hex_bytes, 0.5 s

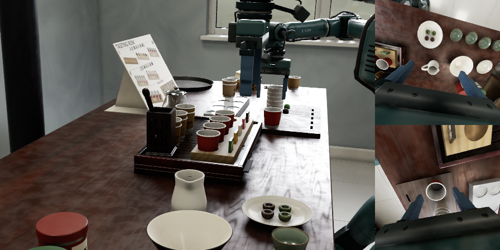R 289 345 1601, 0 100 0, -97 0 25, 73. L 124 175 911, 0 100 0, -26 0 -97, 110. Base. Camera 476, 1 27 96, 100 -2 0

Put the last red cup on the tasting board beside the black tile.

77F7B3900800800800563800800800800800800000800800800
